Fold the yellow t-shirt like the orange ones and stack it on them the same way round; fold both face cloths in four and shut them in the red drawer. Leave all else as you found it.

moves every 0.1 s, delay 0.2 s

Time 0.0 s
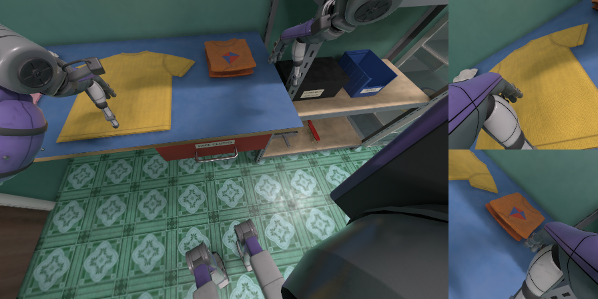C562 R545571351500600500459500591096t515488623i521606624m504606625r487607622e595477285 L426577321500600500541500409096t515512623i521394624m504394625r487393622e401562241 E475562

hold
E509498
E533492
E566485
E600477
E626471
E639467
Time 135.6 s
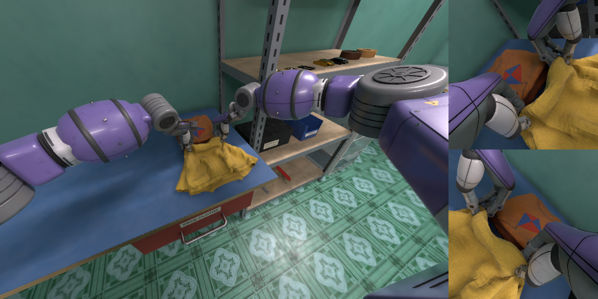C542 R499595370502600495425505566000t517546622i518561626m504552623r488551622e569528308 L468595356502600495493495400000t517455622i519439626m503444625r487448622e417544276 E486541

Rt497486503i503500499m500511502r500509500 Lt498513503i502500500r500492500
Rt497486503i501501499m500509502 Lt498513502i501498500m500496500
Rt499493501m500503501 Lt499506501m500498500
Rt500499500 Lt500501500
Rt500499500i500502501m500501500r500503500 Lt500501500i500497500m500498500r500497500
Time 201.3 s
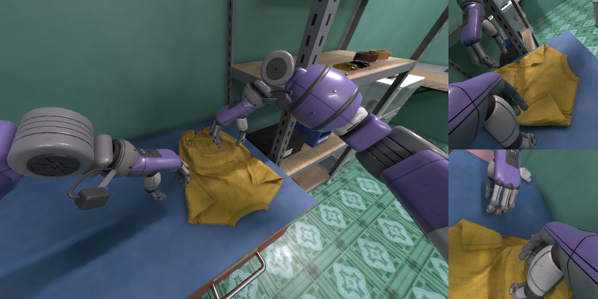C542 R507573333500600501400500491040t515519624i521574625m504574625r487575622e585552299 L470581302500600500429500430040t514480624i521425626m504426625r488425621e388526247 E486541

R505503490500494500500
R503502495
hold
R500500500
hold
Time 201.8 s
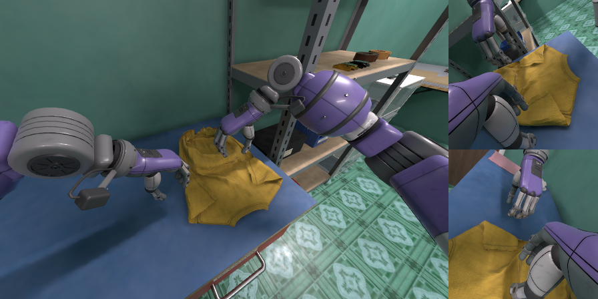C542 R509574330500600500401500484040t515519624i521574625m504574625r487575622e588553297 L470581302500600500429500430040t514480624i521425626m504426625r488425621e388526247 E486541

R499500499 L500500501
R497501495500499500500 L497499505500501500500
R494503489500498500500 L494499510
R490505482500497500500 L491498517
R486506476499497500500 L488498523
R482509472499496500500 L486498529500501500500
R479511470500495500500 L485498532
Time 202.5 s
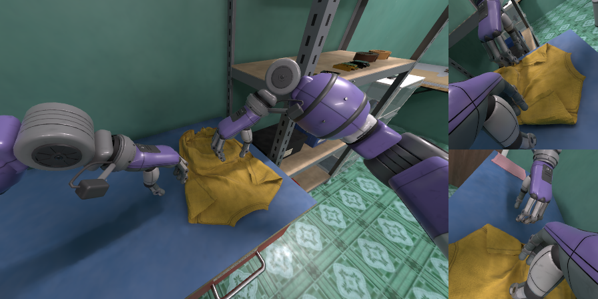C542 R506576324500600500402500481040t515519624i521574625m504574625r487575622e587555297 L467580308500600500428500431040t514480624i521425626m504426625r488425621e389526248 E486541

R477512471500495500500 L485499532
R475514472 L486500532500501500500
R474516474500498500500 L490501534e511500516
R474517476 L495502535500502500500
R475516479 L499503534
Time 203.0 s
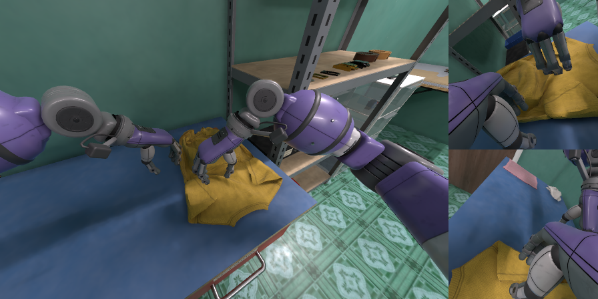C542 R494582309501600500403501474040t515519624i521574625m504574625r487575622e581560298 L460579325500600500427500432040t514480624i521425626m504426625r488425621e393528255 E486541

R478515483 L502504529501501500500
R483512488e490506502 L503503522501501500500
R489508492 L502503515
R494504496 L501501508
hold
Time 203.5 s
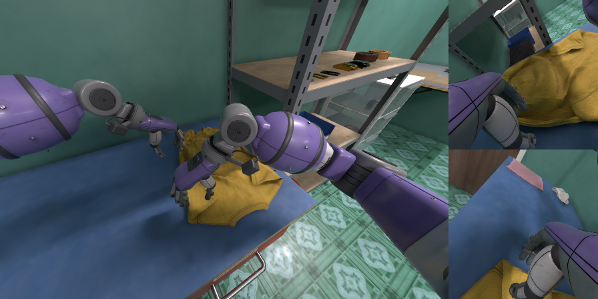C542 R482590300501600500404501474040t515519624i521574625m504574625r487575622e574565300 L460581340500600500425500434040t514480624i521425626m504426625r488425621e401530264 E486541

hold
hold
R500501500 L501503500501502500500i500501500
R500502500 L501506500501504499500t501500500m500501500r500501500
R499504500 L501509500502506497500
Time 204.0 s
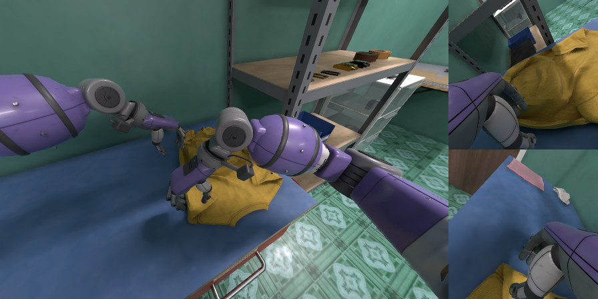C542 R481591299500600500404500474040t515519624i521574625m504574625r487575622e573565300 L460582341500600501424501435040t514480624i521426626m504426625r488425621e401530264 E486541

R499505500501500499500 L501512500503508496500t500499500i500501500
R499505500 L501514500503509496500t500499500
R499506500501500498500 L502516499503510495500i500501500r500501500
R499507500 L502517500504510495500t500499500m500501500
R499506499 L501517500503509496500
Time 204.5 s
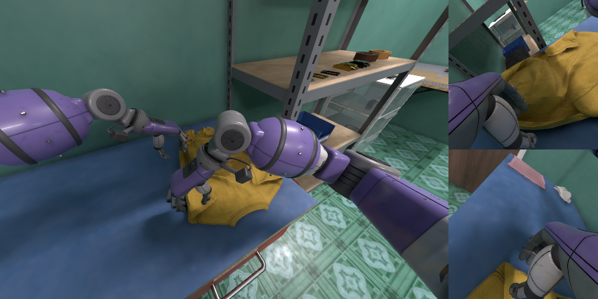C542 R481593299502600501404502474040t515519624i521574625m504574625r487575622e572566299 L461588341508600505416509447038t515480624i521427626m504427625r488426621e400538264 E486541

R499506499501500499500 L501515500502506497500e502510500
R499505499 L501513500
R499503500500500499500 L500510500
R500503500500500499500 L500508500
R500506500 L500507501
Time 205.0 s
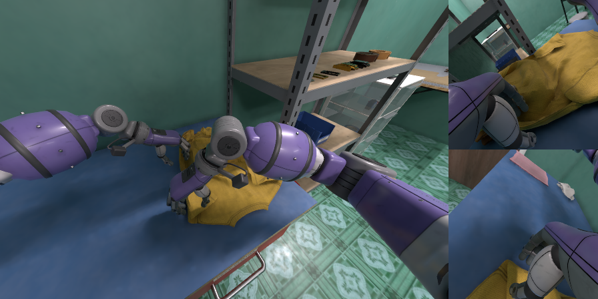C542 R481596299504600502404504474040t515519624i521574625m504574625r487575622e572567299 L462595341513599507412514455037t515479624i521427626m504428625r488427621e401544263 E486541

R500510500 L500509500
R500510500 L500510500
R500508500 L500508500
R500506500 L500505500
R500504500 L500504500
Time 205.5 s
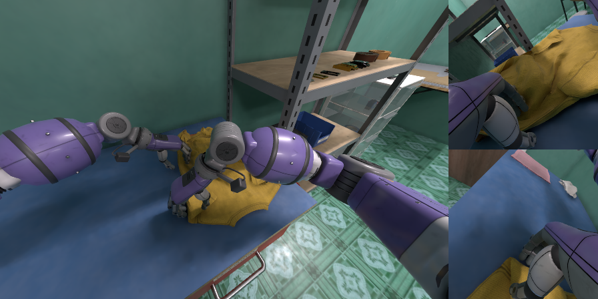C542 R481600299505600502404505474040t515519624i521574625m504574625r487575622e572568298 L462600341513599507412514455037t515479624i521427626m504428625r488427621e402546264 E486541

hold
R500501501
hold
Lr500500501
hold
Rt500501500r500497500 Li500502500r500503500
R501501500t500506499i500497499m500498499r500494500 L500502500t500495499i500504499m500502499r500507500
R502502501t501514498i500492499m500496499 Lt501488498i499508499m500504499
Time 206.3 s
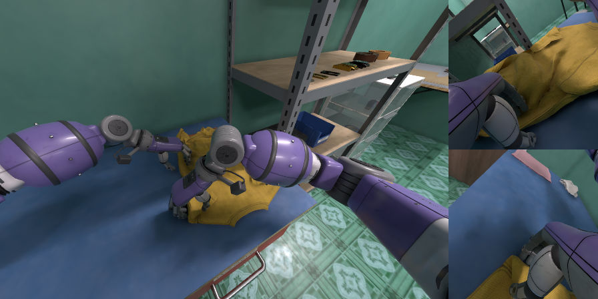C542 R480601299504600502404505473040t515519624i521574625m504574625r487575622e572569298 L462601341512599507412514455036t515479624i521427626m504428625r488427622e402547264 E486541

R502502501t502524494i500486497m500493498 L501502500t502479495i499511497m500506498r500504500
R502501501t503533488i499480495m500489497r500498500 Lt502480494i499511497m500506498r500502500
Rt503526489i499484495m500489497r500496500 Lt501483495i500510497m500507499r500503500
R501500500t501512495i500490497m500493499r500494500 L500500501t500496499i500504499m500504500r500504500
R502500500t501505499i500492499m500496501r500494500 Lt499501501i500502500r500504500
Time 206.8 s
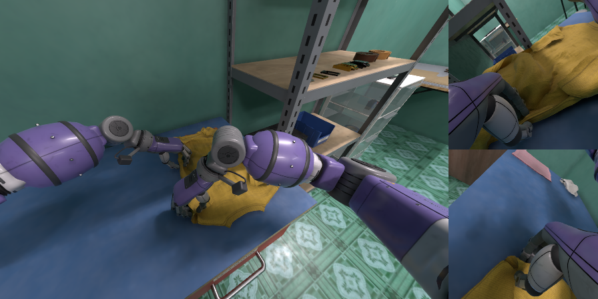C542 R481602299505600502404505474003t516544618i520561623m504564622r488567622e573569298 L462601341512599507412514455003t517456619i520441622m504436623r488435622e402547264 E486541

R502500501t500502500i500494499r500495500 L501500501t499502502m500502501r500504500
R502500501t500500501i500495499r500496500 Lt499503502i500501501m500501501
R502501501t500499501i500496499 Lt500500501i500502500m500502500r500503500
R502501500t499496502i500499500m500500501r500500499 Lt500500501i500502500m500502500r500503500
R502500500t499491504i500505502m500503502r500502499 Li500502500
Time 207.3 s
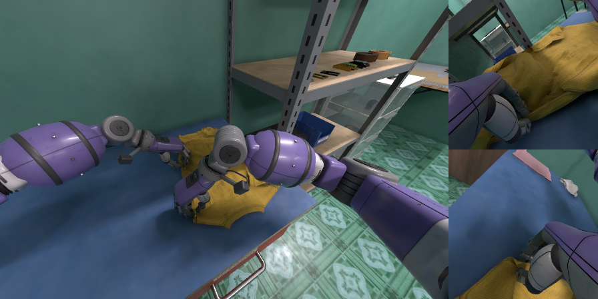C542 R482601299504600502404505474003t516542620i521560624m504561624r487560622e574569297 L462601342512599507412514455003t516459621i520442623m504439624r488440622e402547264 E486541

R502500500t499496502i500502501m500501501r500499500 L501500500t500501500r500502500
R502501501t500505499i500497499m500498499r500497500 Lt500498499i500503500m500502500r500502500
R502501501t501515495i499491497m500494498 L501500501
R502501501t501515495i499492497 Lt500498500i500502500
Rt501510496i500494498r500499500 Lt500499500i500501500r500501500
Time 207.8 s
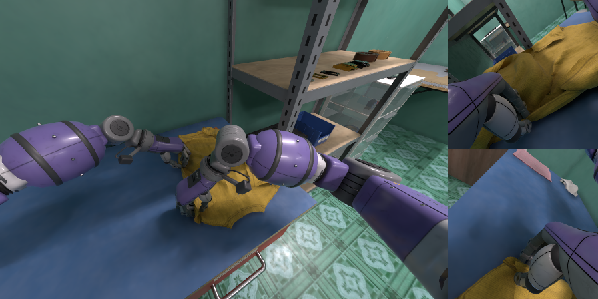C542 R483601300505600502404505474006t516539622i521560624m504561625r487559622e575569297 L462601342512599507412514455002t516459622i521444624m504441624r488444622e403547264 E486541

Rt501508497i500495499r500499500 Lt500501501r500502500
hold
Rt503519492i499488496m501494498r500499500 Lt501489496i500507497m500503499
Rt505532481i499480491m501489495r500498500 Lt503475488i499515494m500508497
Rt505532481i499479491 Lt505467481i499520491m500510496
Rt505532481m500489495 Lt505467481i499521490r500501500
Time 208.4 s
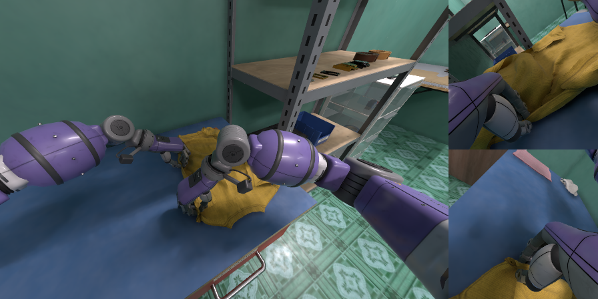C542 R484601300505600502404505474001t515543622i520559624m504559624r487557622e575569297 L462601342512599507412514455000t516459622i520444624m504445623r488446622e403547264 E486541

Rt506532481 Lt505468481i500523489m501507497r500502500
Rt506533480i502478490m500488495r500498500 Lt505467480i499524489m501507497r500502500
Rm501488495 Lr500502500
Lm500507497
Ri500477490 Lt505466480i499525488r500502500
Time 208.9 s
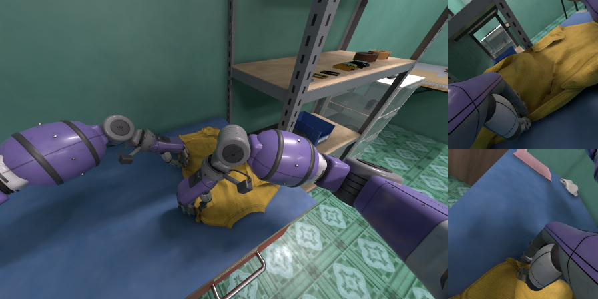C542 R484601300504600502404505474001t515543622i520559625m503559625r487555622e575569297 L462601342512599507412514455000t516457622i521444625m504449622r488449622e403547264 E486541

Rr500499500 Lm501507497
Li499526488m501507497
Rt506534480m501488495
R500499500 L499498500t505465479r500501500
R501496500m501487495r500498500 L498496499500499501500i499527487m501507496
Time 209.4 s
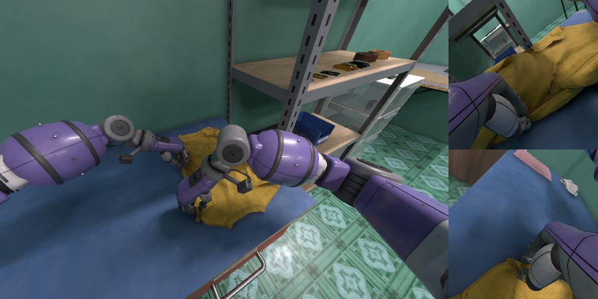C542 R484601300504600502404505473001t514543622i517558625m504559625r487555622e575569297 L462601342512599507412514455000t516457622i520444626m504450623r488450622e403547264 E486541

R501493500m500487494 L498492499499499501500
R501491500 L497488498499499501500m501508496
R502491501499500502500i502476489 L497484499499498502500
R504492501498499504500 L498483499499497502500
R505494501497498505500t506535479m502487494 L501482500498497503500t505464478r500501500e500483503
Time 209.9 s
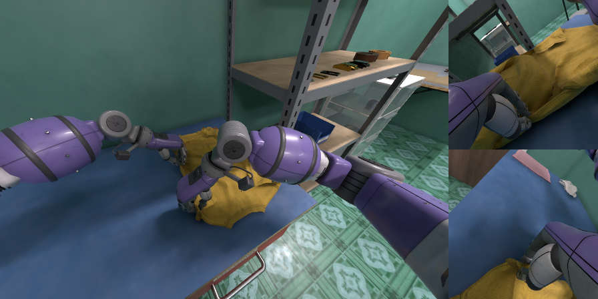C542 R484597300503600501404503473000t515543622i521558625m503558625r487554622e576567298 L461595341510599506413511452000t516457623i521444626m504451623r488451622e401544264 E486541

R505495501497498505500 L503481501497497505500
R505496502497498505500 L505481503497496505500
R506497502497499505500 L506483503497496505500
R506497502497499505500 L508484504496496506500
R506498501498498505500 L510485505496496506500
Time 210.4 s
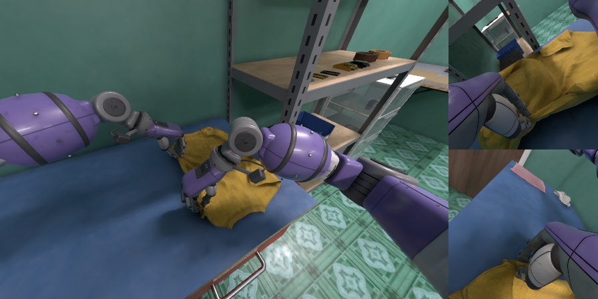C542 R486595300494600497405493471000t516543622i523558625m504559626r487554622e581568295 L462586341502600502415503447000t516457623i521444626m504451623r488452622e403535266 E486541

R506498502498498505500 L512487506497496506500
R506499502497498505500 L513488507497497506500
R507499502497499505500m500486493r500499499 L514490509497497506500
R507500502497499505500 L516493509497497507500e523484514
R506502502497498505500 L516498509497496507500
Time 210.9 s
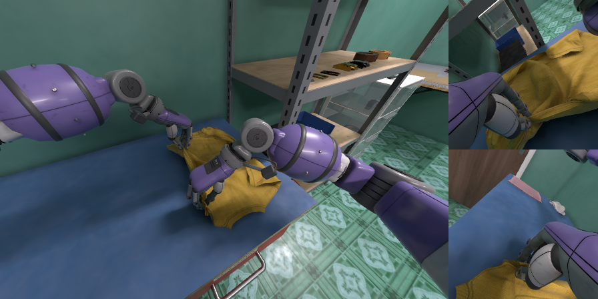C542 R490594301484598491407482468000t516544622i523558625m503559625r487554622e585569292 L469580345490599494420489441000t516456623i521444626m504451623r488452622e412528273 E486541

R507502502497498505500 L516500509497496507500
R507502502497499505500 L516503509497497506500
R506502502498499505500 L517505509498497506500
R506503502498499505500 L516506509498497507500
R506504502497498505500 L515507508498497507500
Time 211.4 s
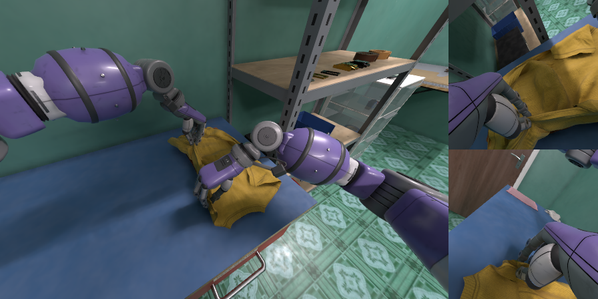C542 R493594302475596487410472466000t516544622i523558625m502559625r487554622e589570288 L478581349479597488426476437000t516456623i521444626m504451623r488452622e425524280 E486541

R506504501497498505500t505534479 L513508507498498506500
R505505501498498505500 L511511507498498505500
R505505501498499504500 L510512506498498505500
R504505501498499504500 L508512505498498504500
R503504500498499503500 L506510503499499503500
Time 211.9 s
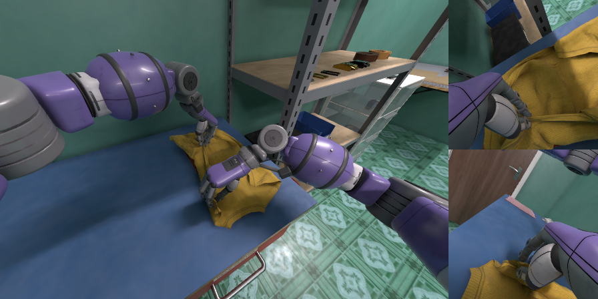C542 R495596303467593482414463466000t516544622i523558625m502559625r487554622e592573285 L483585352470594483431467436000t516456623i521444626m504451623r488452622e439525285 E486541

R502503499499499502500 L503508502500499502500
R501502499
L500501501
L500500501500500500500
hold
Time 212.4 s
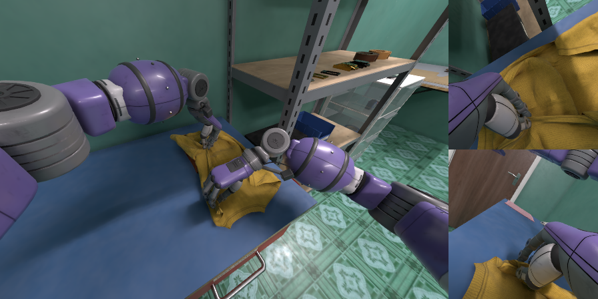C542 R496597303464591481415460465000t516544622i523558625m502559625r487554622e592574284 L485589353467593482433464435000t516456623i521444626m504451623r488452622e443527286 E486541

hold
R500501500 L501499500
R501501500t505531482i497478490m502487494 L501499501500500501500t505465479
R502500500499499500500t503523489i497483493m502490496r501500500e502497501 L502499501t503474486i498521491m501503498r500498500
R503500501499499501500t502505498i500493498m502496498r501504500 L503499502t500492497i499509497m501497501r500494500
R504500502t501490502i502502500m501503500r500508500 L503499502499500501500t499508501i499497499m500490502r500490500
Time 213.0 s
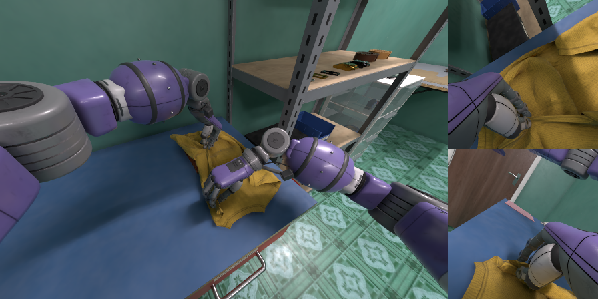C542 R496598304464591480415460465000t514544622i519559625m503558625r487554622e592573284 L485589353466592482434463435000t516456623i521444626m504451623r488452622e445527286 E486541

R505501502i501500500m500501500r500505500 L504500502t498507501i498499499m500492502r500493500
R507500503t500485502i500507500m500507500r500508500 L506500503499500501500t498513502i499493499m500489502r500491500
R508499505t500493501i500503500m500503500r500502500 L506500503t499506501i500497500m500496501r500496500
R509499506t500493500i500507500m500507500r500507500 L506500503500500501500t500508500i500493500m500493500r500492500e510506501
R510498506t500499500i500502500m500502500r500502500 L506499503t500502500i500498501m500498500r500497500e509507501
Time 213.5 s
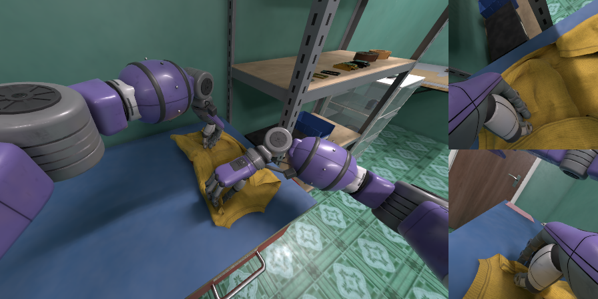C542 R499597305464591479416458465016t515531624i521562625m504562625r488563622e594572283 L487589354465592480434461435012t515467624i521440625m504439625r488440622e450528287 E486541

R512496506501501498500t500494500i500507500m500507500r500507500 L507499504t500506500i500494500m500494500r500493500e513506501
R514493507502502496500t500498500i500502500m500502500r500502500 L507498504t500502500i500497500m500498500r500497500e513505501
R517489508502503494500t500495500i500505500m500505500r500506500 L509497505500500499500t500506500i500494500m500495500r500495500e515502499
R518487508502503493500t500498500i500502500m500502500r500502500 L509496505501500498500t500502500i500498500m500498500r500499500
R518486508503503493500t500496500i500504500m500504500r500504500 L511490507502500497500t500505500i500496500m500496500r500496500
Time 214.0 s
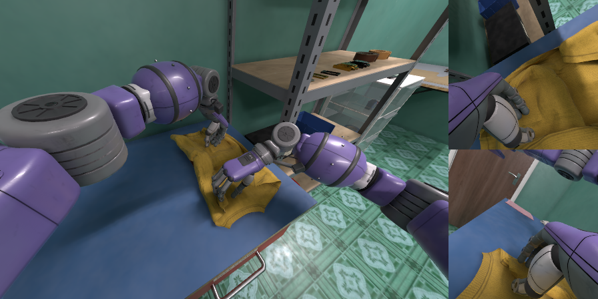C542 R506595308467593482414462466028t515525624i521569625m504569625r487569622e598568283 L491588356465591480434461435024t515473624i521433625m504433625r488433622e457531287 E486541

R518487506503502493500i500502500m500502500r500502500 L510487508503500496500t500502500i500498500m500498500r500498500
R518488505503502493500i500502500m500502500r500502500 L507486506503500495500t500504500i500497500m500497500r500496500
R518488504503502493500t501498500i500502500m500502500r500502500 L501486503503500494500i500498500m500498500
R518487504503503493500 L496485502504500494500t500503500i500497500m500497500r500497500
R518488503503503494500t500498500i500502500m500502500r500502500 L495486501504500494500
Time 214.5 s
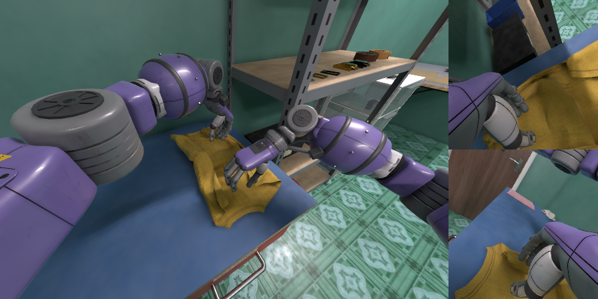C542 R517588312480597489408477469037t515521624i521573625m504573625r487574622e603561282 L495581360472595485432469434035t515478624i521428625m504428625r488427622e458529287 E486541

R519488502504502494500 L493486500503500493500t500502500i500498500m500498500r500498500
R520488502504502493500t500498500i500502500m500501500r500502500 L491485500503500493500t500502500i500498500m500498500r500498500
R519488501503503493500i500501500m500501500r500501500 L488485499504500493500
R518488500503503493500t500498500i500501500m500501500r500501500 L486486498504500494500t500502500i500498500m500498500r500498500
R517488499503502494500 L484487498503500494500
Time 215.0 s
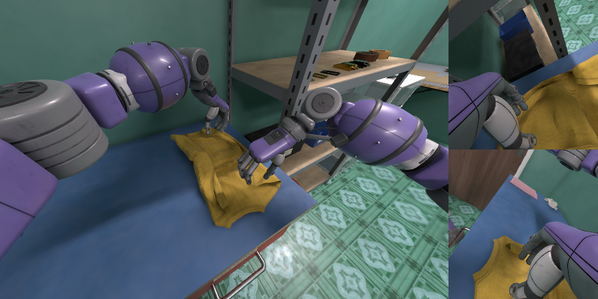C542 R526582313490599495405489472042t515519624i521576625m504575625r487576622e608554280 L492574360483598491429481432041t514481624i521425625m504425625r488424622e444527286 E486541

R516490499502502495500m500501500r500501500 L484488497502500495500
R512493499501501496500 L487491497502500496500
R508495499501501497500 L490494498
L495497499500500499500e494495497
Le498497498
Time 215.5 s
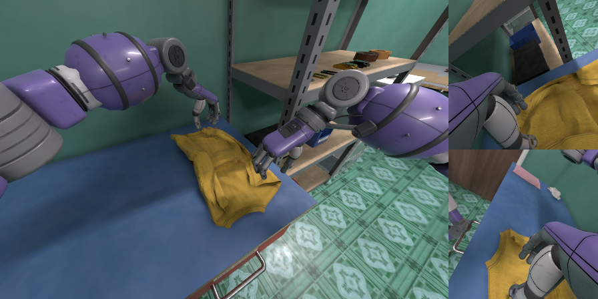C542 R535577313499600500403499475044t515517624i521576625m504577626r487577622e612549277 L485568359492600496428491432044t514482624i521423625m504423625r488423622e432526283 E486541

hold
L500501500
R500500500 L499500500t501501500m500499500
L495501502501498499500
L490503504501496499500t500502500i500499500m500499500r500499500
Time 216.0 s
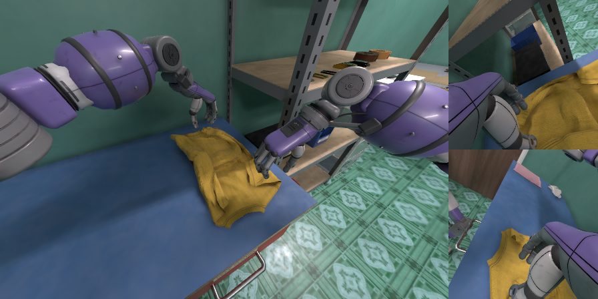C542 R535577313500600500403500476044t515517624i521576625m504577626r487577622e612549277 L484568359492600496428491432044t514482624i521423625m504423625r488423622e432525283 E486541

L483505505502493500500
L477506507503491500500t500502500i500498500m500499500r500498500
L472507509503488499500m500499500
L469509511503487499500t500502500i500498500m500498500r500498500
L468510512504486499500e484501492
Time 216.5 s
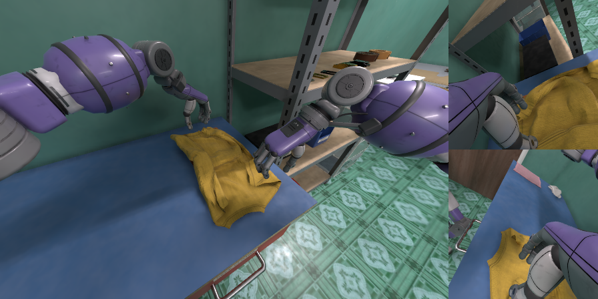C542 R535577313500600500403500476044t515517624i521576625m504577626r487577622e612549277 L475571362494600499438495422048t515485624i521422625m504422625r488421622e426527281 E486541

L468509511504486499500t500502500i500498500m500498500r500498500
L468508511504486499500
L468509511504486499500i500498500m500498500r500498500
L471508510504488499500t500501500
L474507508503489499500t500501500
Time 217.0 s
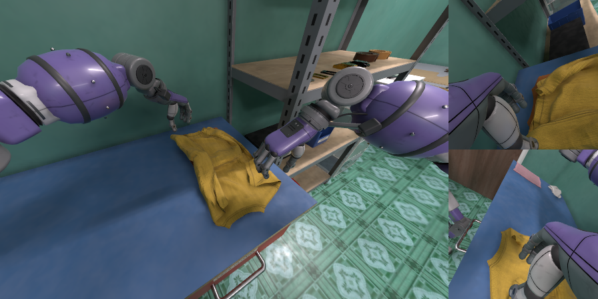C542 R535577313500600500403500476044t515517624i521576625m504577626r487577622e612549277 L459575368495600503458501409052t515487624i521420625m504419625r488419622e418529277 E486541

L481505506502492500500
L487504504502494500500
L494502503
hold
L500500500
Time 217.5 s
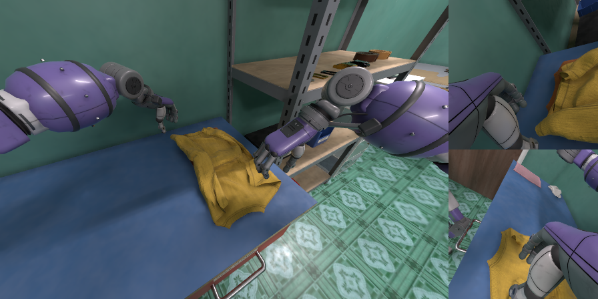C542 R535577313500600500403500476044t515517624i521576625m504577626r487577622e612549277 L448578372496600508473506404054t515488624i521419625m504418625r488418622e416530276 E486541

hold
hold
L501501499500502499500
L502502499500504498500t500499500i500501500r500501500
L502504498500507498500m500501500
L502505498499510497500t500498500i500502500m500502500r500502500
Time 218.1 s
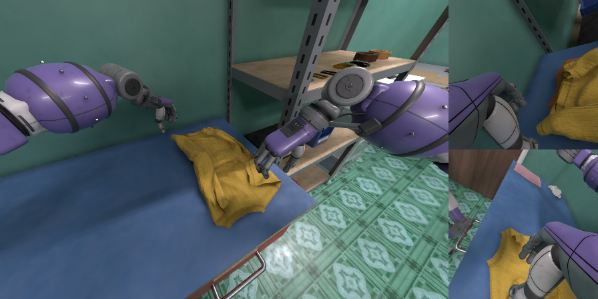C542 R535577313500600500403500476044t515517624i521576625m504577626r487577622e612549277 L449578372497600508471507405054t515488624i521419625m504418625r488418622e415531276 E486541

L503509498499512496500t501495500i500502500
L503513498499514495500t500498500i500502500m500502500r500502500
L502516498500514495500t500495500i500503500m500502500
L502517499500513496500t499500500i500501500m500502500r500502500
L502518499500509497500t500501500i500501500
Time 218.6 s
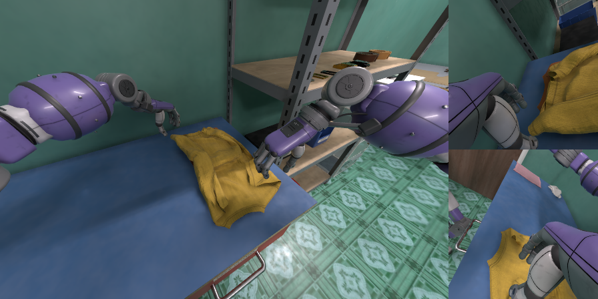C542 R535577313500600500403500476044t515517624i521576625m504577626r487577622e612549277 L450583371505600506452508413048t515484624i521421625m504421625r488420622e416538276 E486541

L502518499t500501500m500501500
L501516500499501500500
L501511500
L501507500500500500500
Le498498499
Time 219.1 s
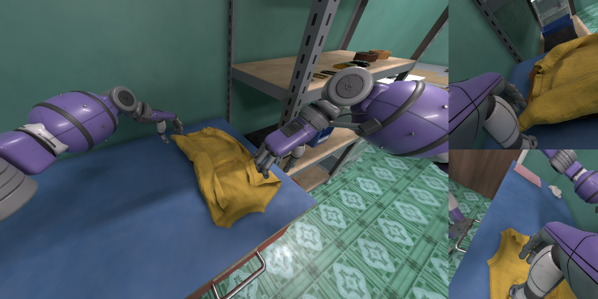C542 R535577313500600500403500476044t515517624i521576625m504577626r487577622e612549277 L451592370509599505443509418046t515484624i521422625m504422625r488422622e419544277 E486541

hold
hold
Lt500499500i500502500m500502500r500502500
Lt500497500m500501500r500506500
Lt501489498i500506499m500503499r500506500
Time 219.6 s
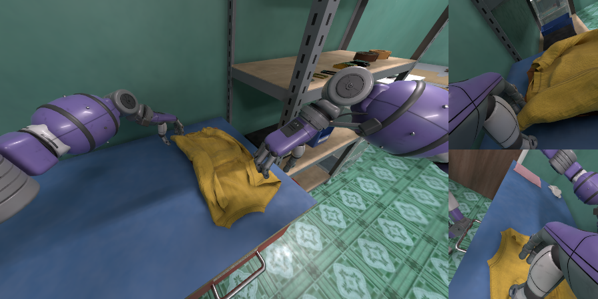C542 R535577313500600500403500476044t515517624i521576625m504577626r487577622e612549277 L451593370509599505443510418045t515483624i521423625m504424625r488423622e419543277 E486541

Lt500499500i500501500m500501500r500501500
Lt501492499i500505499m500504499r500504500
Lt500502501i500500501m500501500r500501500
Lt500498500i500501500r500503500
Lt500489498i500507499m500504500r500503500
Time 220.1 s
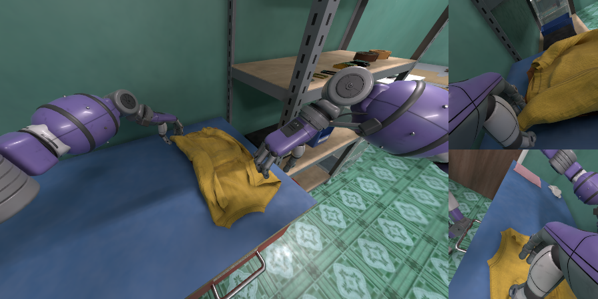C542 R535577313500600500403500476044t515517624i521576625m504577626r487577622e612549277 L451593370509599505443510418033t516476624i521428625m504427625r488429622e419543277 E486541

Lt500499501i500503500m500503501r500501500
Li500499500m500501500r500501500
Lt500495499i500503499m500502499r500504500
Lt500501500i500501500m500502500r500500499
Lt500499500i500500501m500501501r500502500
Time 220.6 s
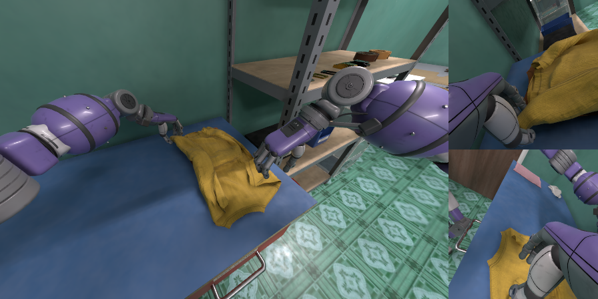C542 R535577313500600500403500476044t515517624i521576625m504577626r487577622e612549277 L451593370509599505443510418025t515471624i521432624m504430625r488433622e419543277 E486541

Lt500503501i500499501m500501501r500501500
Lt501490498i500504499m500502499r500503500
Lt502478494i499512497m500506498r500503500
Lt500501500i500501500m500501500r500501500
Lt499507502i500501501m500503501r500501500
Lt500498500i500502500m500502500r500503500
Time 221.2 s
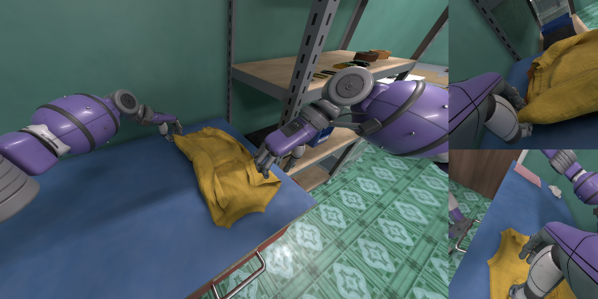C542 R535577313500600500403500476044t515517624i521576625m504577626r487577622e612549277 L451593370509599505443510418008t516460621i521438624m504435624r488435622e419543277 E486541

Lt502478492i500512496m500506498
Lt503474489i499513495m500507497r500503500
Lt499509503i500498502m500502501
Lt499503502i500500501m500499501r500502500
Lt501491497i500507498m500502500r500503500
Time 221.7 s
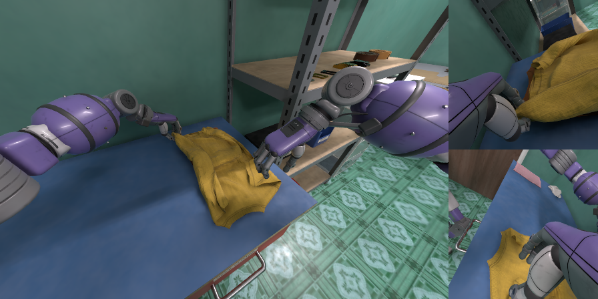C542 R535577313500600500403500476044t515517624i521576625m504577626r487577622e612549277 L451593370509599505443510418004t516459622i521440625m504439624r488439622e419543277 E486541

Lt503477490i500514495m500507498r500503500
Lt504470483i499519492m500510496r500503500
Lt504470482i499520491m501510496
Lt505471482i499522490r500502500
Li498523490m501507497r500502500
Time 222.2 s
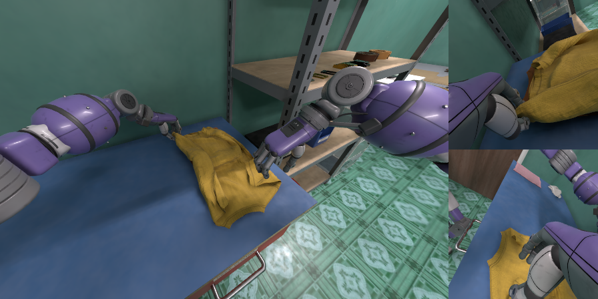C542 R535577313500600500403500476044t515517624i521576625m504577626r487577622e612549277 L451593370509599505443510418000t515452620i522440625m504445623r488443622e419543277 E486541

Lm500507497
Lt506472483i499524489
Li497524489r500501500
Lm500507497
Li495524489r500502500
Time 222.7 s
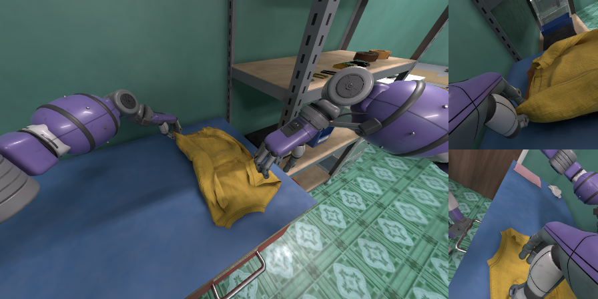C542 R535577313500600500403500476044t515517624i521576625m504577626r487577622e612549277 L451593370509599505443510418000t516449619i525440625m504446623r488445622e419543277 E486541

Li497525489m501508497
L500499500
L501497500500501501500t507474483
L503494501501502503500i500527488
L506491502502503504500t507473483
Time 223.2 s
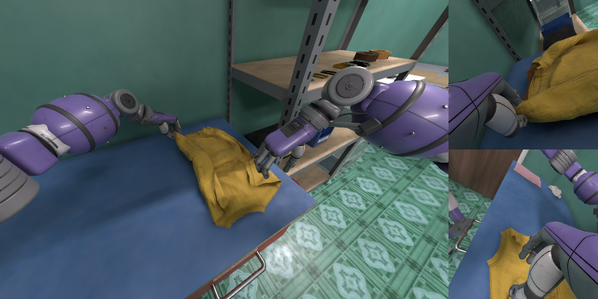C542 R535577313500600500403500476044t515517624i521576625m504577626r487577622e612549277 L451592370509599505443509418000t513449619i520439626m504446623r488447622e419543277 E486541

L508489502502504505500
L510490502503505506500m501508496
L512492503503506507500
L515494504503507507500
L517496504502507508500
